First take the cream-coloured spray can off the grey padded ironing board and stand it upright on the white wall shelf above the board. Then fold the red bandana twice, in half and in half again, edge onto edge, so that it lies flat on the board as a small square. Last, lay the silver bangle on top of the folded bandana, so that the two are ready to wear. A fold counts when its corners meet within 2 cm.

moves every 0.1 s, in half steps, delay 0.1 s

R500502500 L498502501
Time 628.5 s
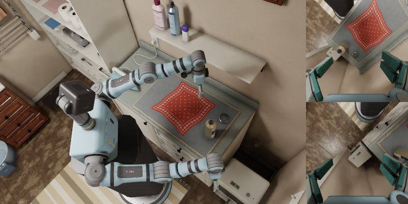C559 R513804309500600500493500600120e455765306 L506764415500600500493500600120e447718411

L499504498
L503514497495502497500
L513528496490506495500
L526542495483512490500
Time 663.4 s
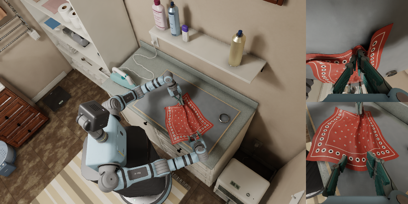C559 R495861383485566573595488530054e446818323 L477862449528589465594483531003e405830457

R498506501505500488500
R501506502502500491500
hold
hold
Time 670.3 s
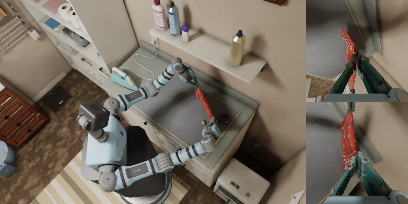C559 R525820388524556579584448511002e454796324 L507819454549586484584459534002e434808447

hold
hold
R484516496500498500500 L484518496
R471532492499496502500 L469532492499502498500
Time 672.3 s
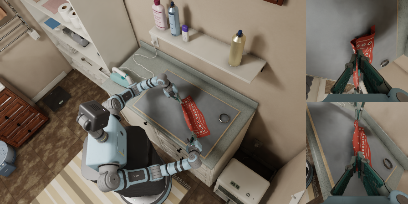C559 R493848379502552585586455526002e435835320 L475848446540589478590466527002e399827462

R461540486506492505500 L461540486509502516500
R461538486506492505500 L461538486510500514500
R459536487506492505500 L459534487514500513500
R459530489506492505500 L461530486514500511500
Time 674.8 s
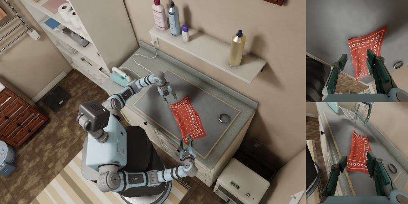C559 R481842370492546588585458530054e430841314 L461842444522595480596482521054e400823465

L500502500
R502492499e504488501 L500492500e502486501
R502476499e504470501 L500476500e502470501
R500460500e504454501 L500460500e504454501
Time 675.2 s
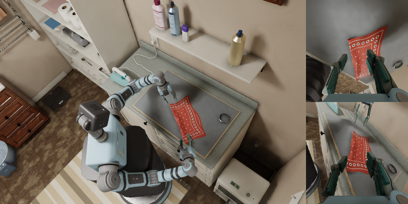C559 R481841370492546588585458530054e430840314 L461840444522595480596482521054e400822465

R498454499e502450501 L500454500e504448501
R498454499e502450501 L498454501e504448501
R499468498e502456499 L498466501e501456502
R500484500e502474501 L500484500e500474500
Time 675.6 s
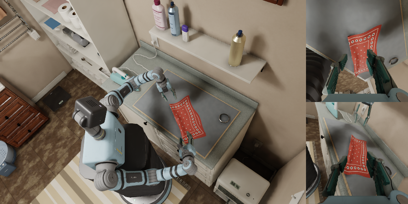C559 R481832370492546588585457530054e431831314 L461832444522595480596482521054e400813465

hold
hold
hold
hold
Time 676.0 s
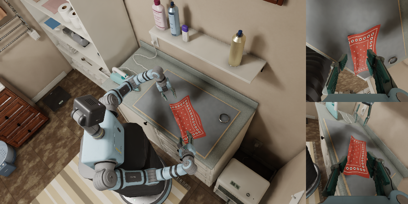C559 R481830370492546588585458530054e430828314 L461830444522595480596482522054e399810465

L515516496497496497500
L535534490494494493504
L554552486495490491500
L570560484498488492510
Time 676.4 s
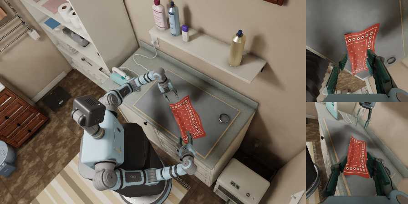C559 R480830370492546588585457530054e430828314 L465834443525594478595480525057e400813463

L579562477499488498500
L581558470502488501507
L582552461504488507500
L581546458506486513505
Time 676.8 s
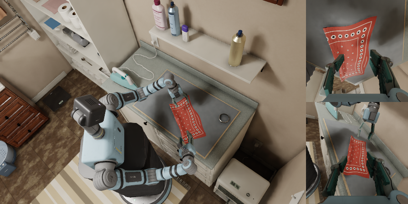C559 R481830370492546588585457530054e430828314 L481846438526594479593481532071e411822448

L578540452509486518500
L566536449514488521500
L541530448519490524500
L515522452522492525500
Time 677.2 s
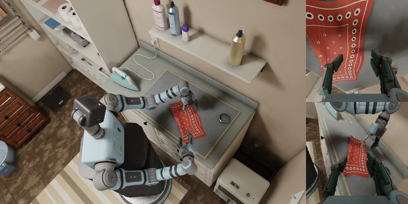C559 R481830370492546588585457530054e430828314 L495854429513598486592493539076e430819429

L493516460521494521500
L483512470517496516500
L485506486509498510500
L494504495
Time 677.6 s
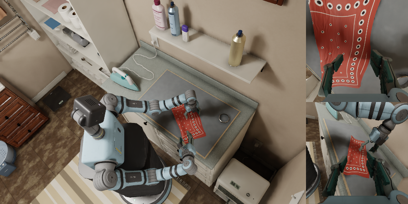C559 R481830370492546588585457530054e430828314 L495857422500600498591501542076e436815417

L500502500
hold
hold
L498508499502506499500
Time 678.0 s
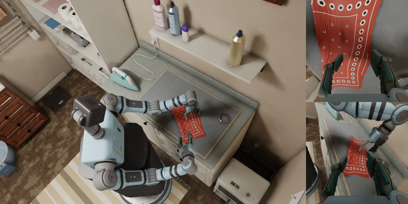C559 R481830370492546588585457530054e430828314 L494857422498600499590502543076e437815416

L496516499502510499500
L495522497500516500500
L495526497500518500500
L496528499500514500500
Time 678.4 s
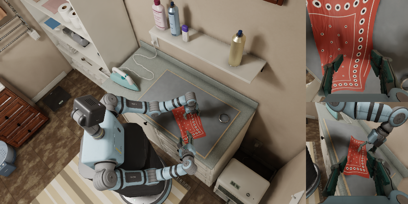C559 R481830370492546588585457530054e430828314 L493860421498600500594502535076e436816415

L498526501500506500504
L498518499
L495510497500500500507
L495510497
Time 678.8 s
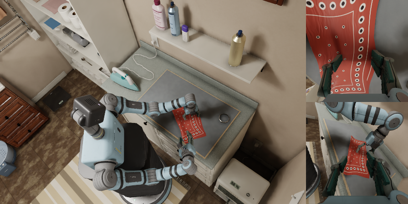C559 R480830370492546588585457530054e430828314 L492864421499600500595501531083e435818415

L496510499498500501503
hold
L496508499
hold
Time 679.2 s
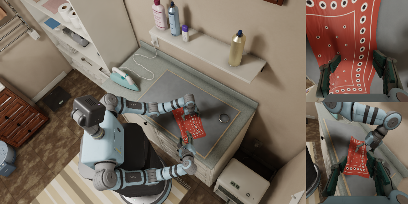C559 R480830370492546588585457530054e430828314 L492864421499600500595501531087e433819415

hold
hold
L498508499500500500500
L498510499
L498510501500500500500
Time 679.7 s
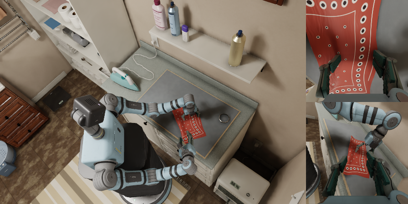C559 R481830370492546588585457530054e430828314 L491864421500600500595500530087e433820415

L500510500500500500503
L498512499
L496512499499500502507
L494510500
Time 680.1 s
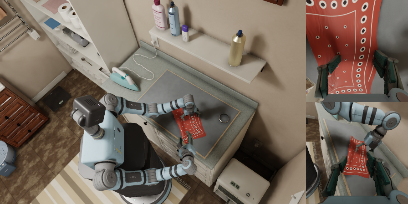C559 R480830370492546588585457530054e430828314 L491865421500600501595500530094e432820415

L496510499500500500503
L496510499
L498508499
hold
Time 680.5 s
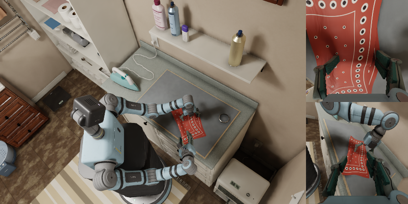C559 R480830370492546588585457530054e430828314 L490865421501600501595499530098e432821414

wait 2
L498508499499502502500
L498508499499504502500
L499508498499508502500
L499508498499514502500
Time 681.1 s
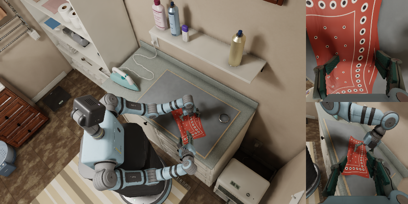C559 R480830370492546588585457530054e430828314 L490865420500600500596500529099e431821414

L499508498501520502500
L501508498501522502497
L501508496499524502496
L501508496499526502509
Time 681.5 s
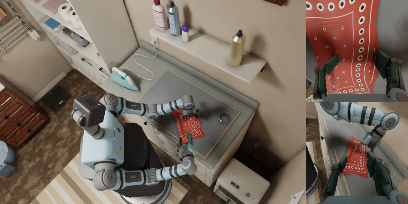C559 R480830370492546588585457530054e430828314 L490865420500600501598500517099e432821414

L499510496501526502500
L499508498501526502500
L499508498499526502500
L499508496499528502500
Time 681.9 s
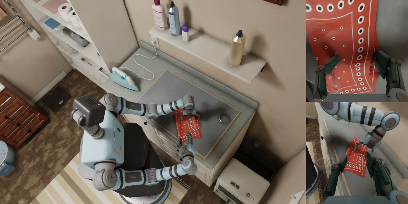C559 R480830370492546588585457530054e430828314 L490865419500600501600500500098e432821414

L499508496500528500500
L499508496501526502500
L499508498501524502500
L499508498501520502500
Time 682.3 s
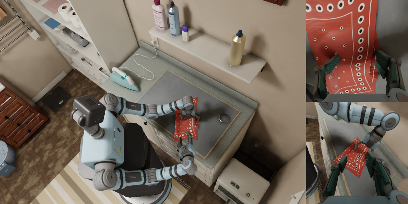C559 R480830370492546588585457530054e430828314 L490865419500600500598500482098e432821413

L499508498501516502500
L499508498499512502500
hold
hold
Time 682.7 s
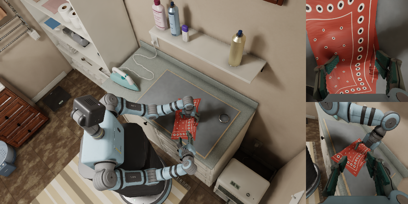C559 R480830370492546588585457530054e430828314 L490865418500600500596500470098e432821413

hold
L501508498501504502500
L502508493501508502500
L505508488501514502500
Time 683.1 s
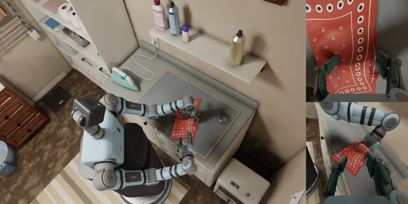C559 R480830370492546588585457530054e430828314 L490865418500600500595500468098e432821413

L508508485500518500500
L510508483500522500500
L511508482500522500500
L511508480500522500500
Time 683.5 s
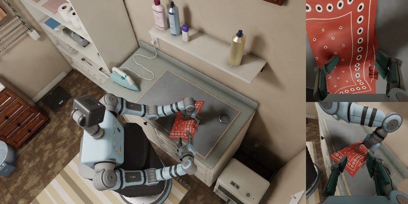C559 R480830370492546588585457530054e430828314 L491865415500600501590501457098e433820411

L509508481500522500500
L509508481500522500500
L508508479498522501500
L506508479498522501500
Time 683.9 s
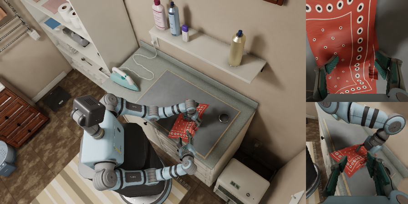C559 R480830370492546588585457530054e430828314 L493865412500600501583501445099e434819408

L506508479500522500500
L505508480500522500500
L503508480500520500500
L501508483500516500500
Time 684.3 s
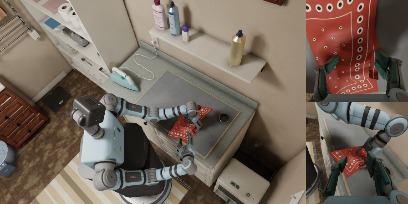C559 R480830370492546588585457530054e430828314 L494865408500600501574501433098e435818406

L502508487500512500500
L502508493498508501500
L501508496
hold
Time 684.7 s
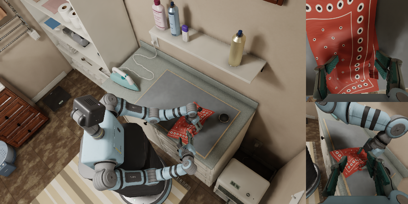C559 R480830370492546588585457530054e430828314 L494865406500600501567501426098e435818404

hold
R506506498498500501500 L501508496500504500500
R510510497497502503500 L502508491500508500500
R517514493493504506500 L500508487500512500500
R522518489492506509500 L502508485500516500500
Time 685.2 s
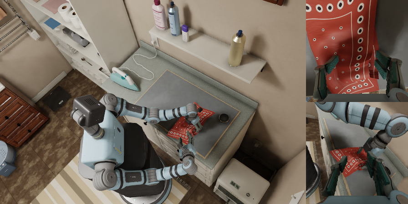C559 R481830370492547588586458530054e431828314 L494865405500600501565501424098e435818404

R530524487491508511500 L501508481500518500500
R535528486489510512500 L500508479499520502500
R539532484485512513500 L498508480499520502500
R539530482485512513500 L498508480500520500500
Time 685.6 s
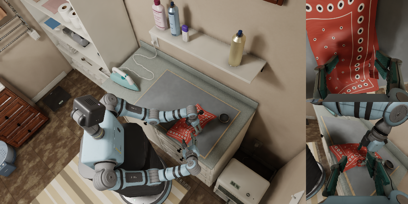C559 R486834368492551586589466529054e434825312 L494865402500600501558501418098e435818402

R539530482485512513500 L498508480500520500500
R537530483485510513500 L499508482500522500500
R533526486487510512500 L499508482499520502500
R528522488490508509500 L501508483499518502500
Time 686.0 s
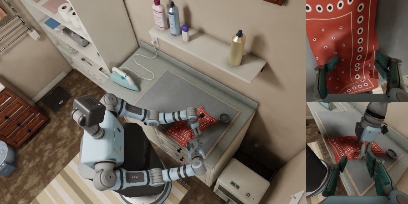C559 R494840364493559580594478525054e440820311 L494865398500600501544501410098e435818399

R521516492493506504500 L502508485500518500500
R513512494494504502500 L504508486500518500500
R508508498 L504508486500516500500
R504504499498502501500 L503508489500514500500
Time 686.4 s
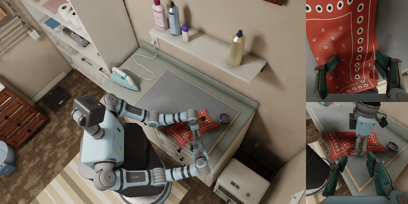C559 R498843363492563577596484522054e443816311 L494865395500600501532501405098e435817397

L504508491500512500500
L502508493500508500500
L502508493500506500500
L503508495498504501500
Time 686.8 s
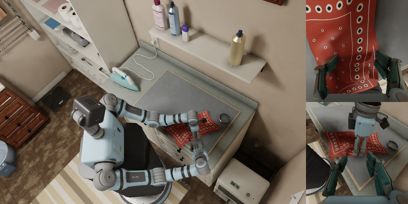C559 R498843362493564577596485521054e443816311 L495865394500600501524501403098e435816396

hold
hold
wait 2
R504504501
hold
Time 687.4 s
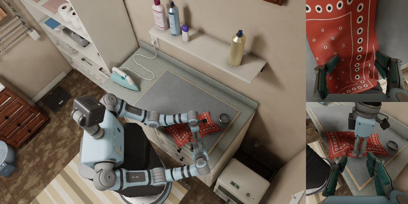C559 R498843362493564577596485521054e443816311 L495865393500600501522501403098e436816396

hold
hold
L500496500499502498500
L500484500501500496500
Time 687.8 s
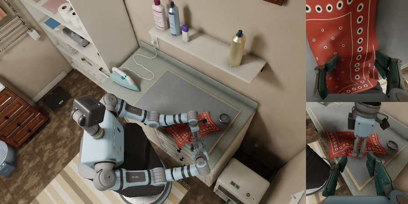C559 R498843362493564577596485522054e443816311 L495865393500600501522501403098e436816396

L501476502502496487500
L499474502504490478496
L495476510503480476500
L494480514500472479491
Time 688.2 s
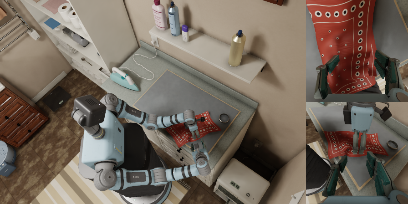C559 R499844362493564577596485522054e443816311 L495860393512599503526499404094e432820394

L495488518497466484500
L495492520497464488491
L496496522496462493500
L495498520493462496492
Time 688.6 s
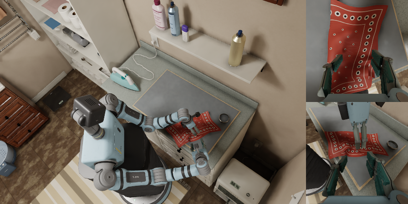C559 R499843362493564577596485522054e443816311 L494857397522598505548493413078e426825393

L495498520491462498500
R501504504 L495498520491462498492
R499508511 L496500522491462498500
R499514517 L495500520491462498495
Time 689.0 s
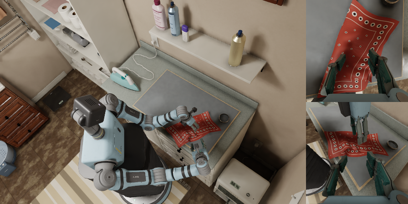C559 R499844363493564577596485521054e443816311 L493856401522597505570487430063e426827396

R498518523 L496500522492460500500
R498520530 L496500522492460500497
R498524536 L496502522491460498500
R499528540 L496502522491462498500
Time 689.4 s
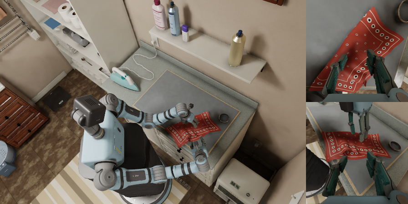C559 R498847368493564577596485522054e443815314 L492855406522598505587483453055e426827400

R498528542 L496504522492460500500
R499526540 L498504521492460502500
R498526536 L498504521492460502500
R498522530 L498504521492462500500
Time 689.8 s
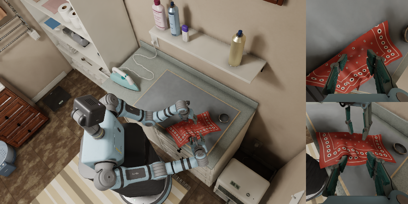C559 R498852376493564577596485522054e443813318 L491856410521598505595481477055e426827404

R500516523 L496504522492462500500
R501512518 L495504520492460500500
R501508510 L497504520492462502500
R502506506 L497504518492466502500
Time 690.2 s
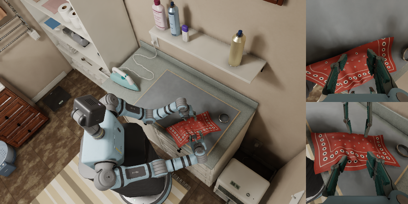C559 R497855381493564577596485522054e444811321 L491856414519598505598481505055e426827408

L498502513496478501500
L499502504
hold
hold
